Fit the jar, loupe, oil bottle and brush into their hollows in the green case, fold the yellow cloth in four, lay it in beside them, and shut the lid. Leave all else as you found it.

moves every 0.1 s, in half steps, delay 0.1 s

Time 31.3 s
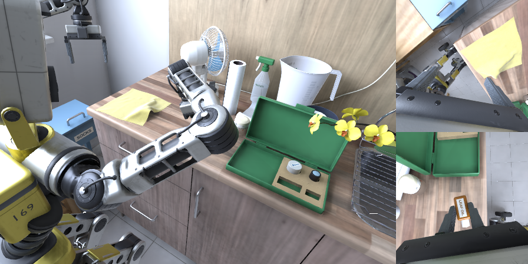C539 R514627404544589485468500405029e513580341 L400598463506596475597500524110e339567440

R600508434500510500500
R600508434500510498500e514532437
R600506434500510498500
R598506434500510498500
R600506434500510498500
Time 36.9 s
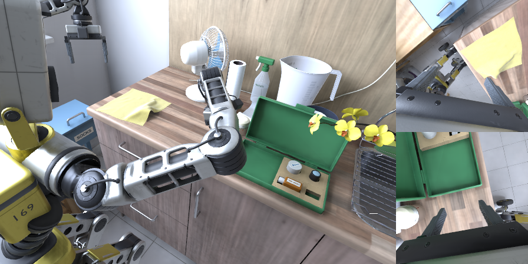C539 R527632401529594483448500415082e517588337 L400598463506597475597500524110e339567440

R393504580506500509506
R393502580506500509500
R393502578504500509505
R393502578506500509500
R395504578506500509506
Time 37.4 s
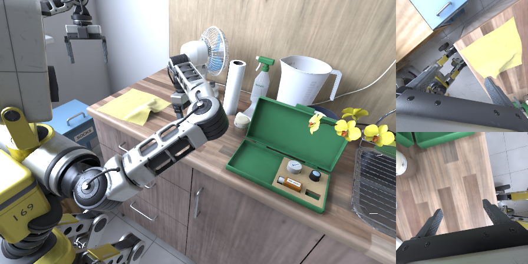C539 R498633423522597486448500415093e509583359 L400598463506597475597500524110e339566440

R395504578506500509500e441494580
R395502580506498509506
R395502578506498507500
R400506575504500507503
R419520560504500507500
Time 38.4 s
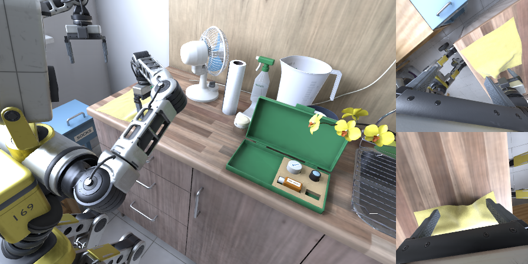C539 R459644452512599492448499415108e483589391 L400598463506597475597500524110e339567440

R502514500
hold
hold
R502502500500500500500
R504502499
R520502489
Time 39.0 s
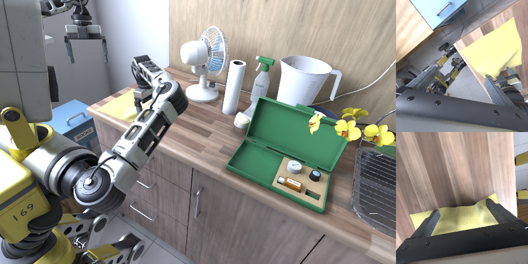C539 R459648452512599493448500415108e484590391 L400598463506597475597500524110e339567440

R541502480
R557502472
R564504467
R568504466
R568504466
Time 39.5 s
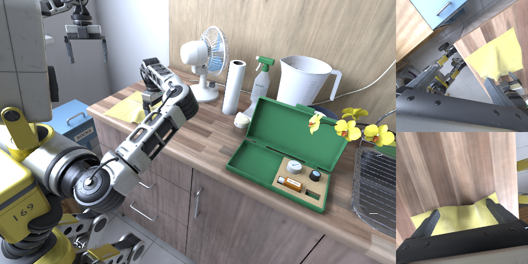C539 R469648446512599493448500415108e493590384 L400598463506597475597500524110e339567440

R568504466
R568504464
R568504464
R568504466
R570504465
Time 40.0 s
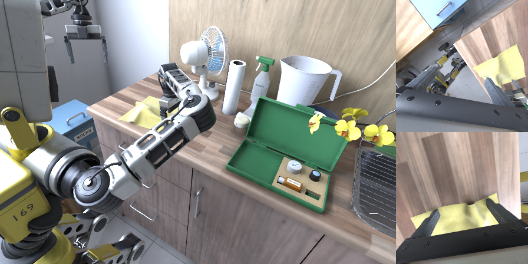C539 R487648437511599493448500415108e504590373 L400598463506597475597500524110e339567440

R570504465
R568504464
R566504466e523502458
R557504470e517500465
R544506477
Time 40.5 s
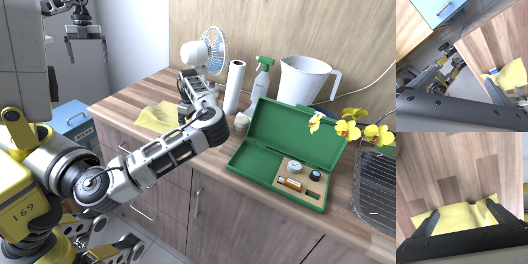C539 R504648428511599493448500414108e512591361 L400598463506597475597500524110e339567440

R525506486
hold
hold
hold
R502480500
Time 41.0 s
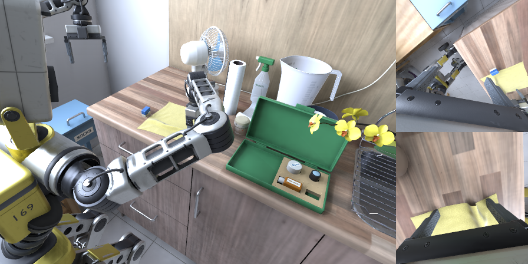C539 R510648425512599493448500415108e514592358 L400598463506597475597500524110e339567440

R498456500500496498494
R478442511502480491500
R457444520507460484492
R441464528507446478500
R432484532509440475492
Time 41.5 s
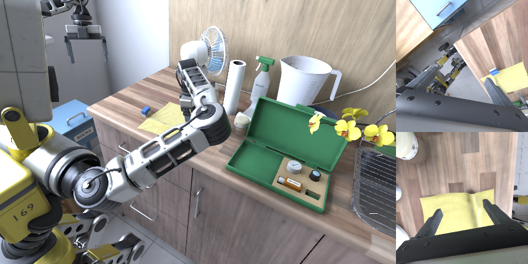C539 R505637427518598497462504408094e511587359 L400598463506597475597500524110e339567440

R428492535508438473500
R428492535508438473492
R427492538509438475500e474478522
R427492538509438475493
R424492536509438475500
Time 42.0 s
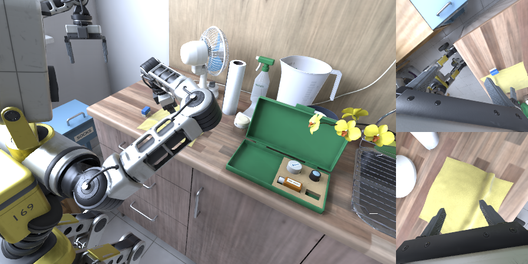C539 R484634438538589524527514405071e505581364 L400598463506597475597500524110e339566440

R422492537509438475492
R422492537509436475500
R422492535509438475493
R426492534507442478500
R433492530508446480500e479492515
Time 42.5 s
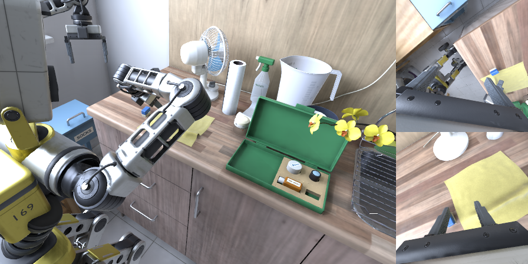C539 R463631447535578553578508437056e498578371 L400598463506597475597500524110e339566440

R448494522507458484500
R464496514504472489500
R481498508
R497500503502496500497
R500500500
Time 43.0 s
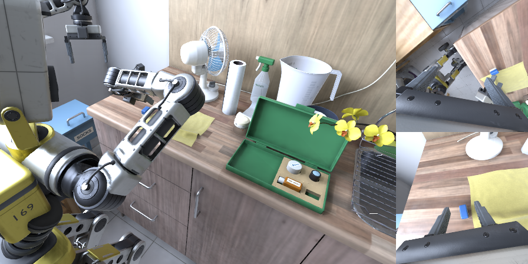C539 R453630452527572564592500461056e494577374 L400598463506597475597500524110e339566440

hold
hold
hold
R502518501500500500490
R501536504498500500486
R501544504
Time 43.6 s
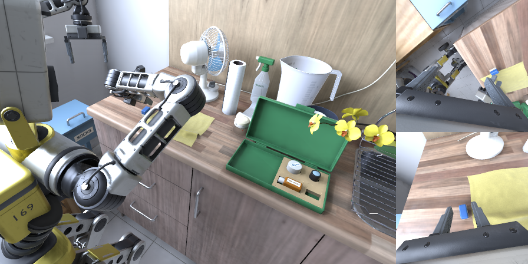C539 R453633452526572564592500462039e495578374 L400598463506597475597500524110e339566440

R501542504
R500538502
R500530500
R500518500
hold
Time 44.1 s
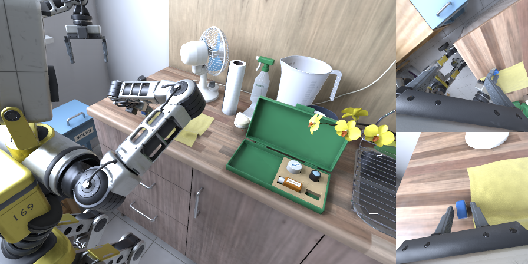C539 R453643453526572564592500462039e495582378 L400598463506597475597500524110e339566440

hold
R500500500500500500460
hold
hold
hold
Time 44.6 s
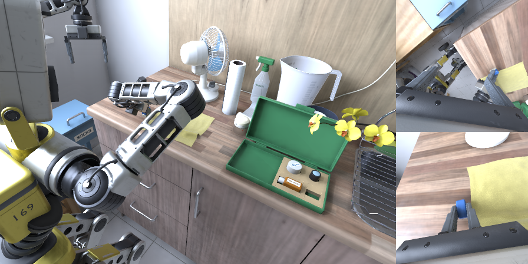C539 R453643453526572564592500462021e495583378 L400598463506597475597500524110e339566440

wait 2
R501474498e497482488
R507448494500502500500
R530432481500510500500
R559434462500520500500
R585454443500528500500
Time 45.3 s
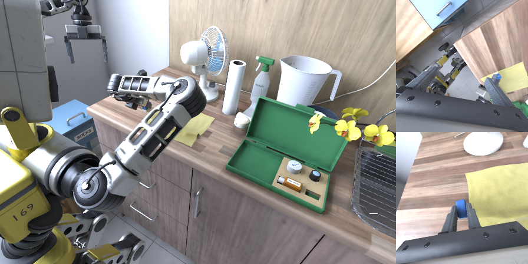C539 R456634451528572563591500459021e496578373 L400598463506597475597500524110e339567440

R601482431500534498500e539490429
R610498425500538498500e540498427
R611500423500540500500e542508425
R613502422498540500500e540514423
R611502423498540499500e536520424
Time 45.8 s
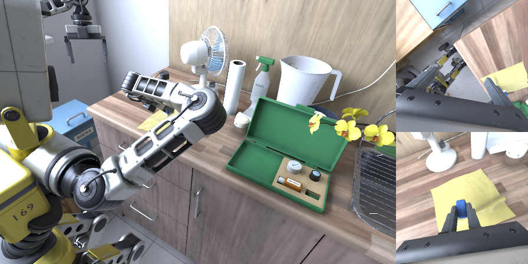C539 R483627433546572552574501433021e507577354 L400598463506596475597500524110e339566440

R609502423500538498500e531524423
R611500421500538498500e529528421
R611500421500540500500e525534424
R609500421500540500500e521538430
R609500421498538499500e515540433
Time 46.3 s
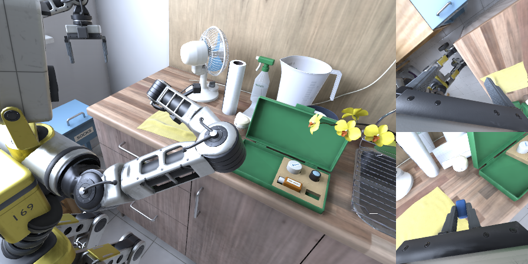C539 R509627414560572535550500413021e516584332 L400598463506597475597500524110e339566440

R609500421498538499500e510540438
R609500421500540498500e507540443
R609500421500540498500e505538450
R609500419500538498500e502536456
R609500419500538498500
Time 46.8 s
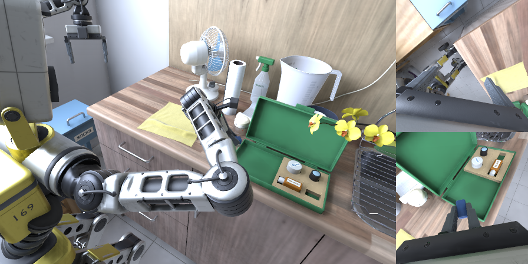C539 R541628391569572509512500401021e519595316 L400598463506597475597500524110e339567440

R607500422500540498500
R607500420498540499500
R607500420498538499500
R605500420500538498500
R603500423500538498500
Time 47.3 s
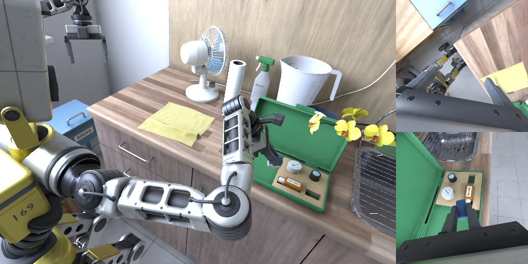C539 R570628369567572484477500403021e519603309 L400598463506597475597500524110e338566440

R600502427500536498500
R583512444500528498500
R564526465500520498500
R540538487497512497500
R521540501
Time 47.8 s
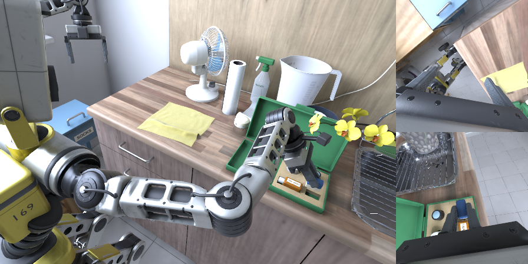C539 R593631352559573466450500413021e520603313 L400598463506597475597500524110e338566440

R507524504500502498500
R502508501
hold
R500500500
hold
R500502502
R500508502
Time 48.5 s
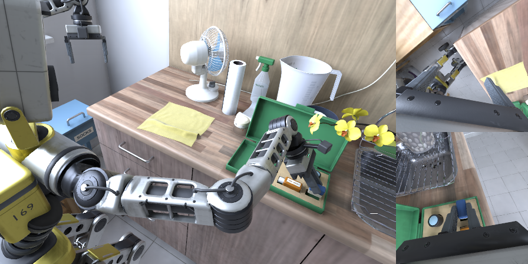C539 R596636352559572463448500415021e521604314 L400598463506597475597500524110e338566440

R500510502
R500512500
R500512500
R500512500
R500510500
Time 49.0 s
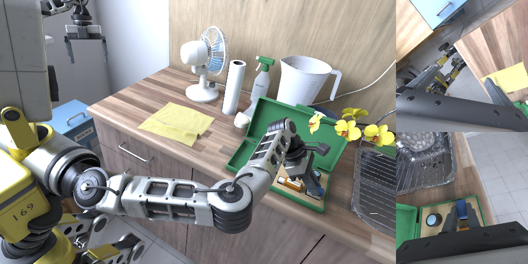C539 R596639353560572463448500415021e521604315 L400598463506597475597500524110e338566440

R500512500
R500512498
R500510498
hold
hold
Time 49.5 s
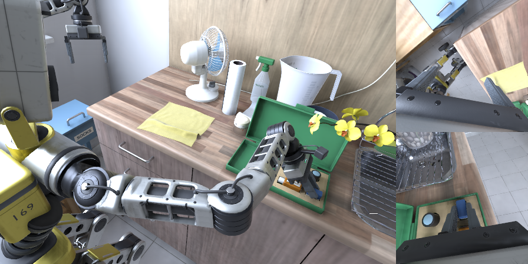C539 R596642353560572463448500415021e521605314 L400598463506597475597500524110e338566440

R500502500500498502510
R500502500500498502508
R500500502500500500500
R500492502
R500480500
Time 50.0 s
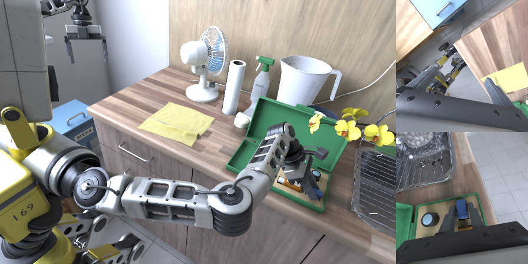C539 R596642353559572464448500414029e521605314 L400598463506597475597500524110e338566440

R500474500
R498476500500500500507 L500500500500500500494
R495470503500498500500 L512510491500494500500
R488456509499496502508 L528522479500486500487
R470458521498480509500 L550536466500476500500e505504503
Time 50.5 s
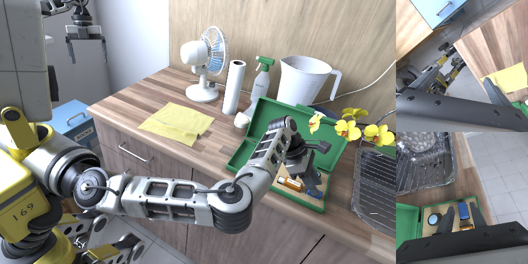C539 R595637353559572464448500414036e521604314 L400599463507597475597500524104e338566440

R452472534495460515500 L567550454500466500486e512504506
R444488540493446522500 L579558445500460500500e518504508
R440500541491440525500 L585562441500456500485e527502510
R438508541494438526500 L587566441500454500500e538494504
R436510542494438526500 L587564441500454498486e550486493
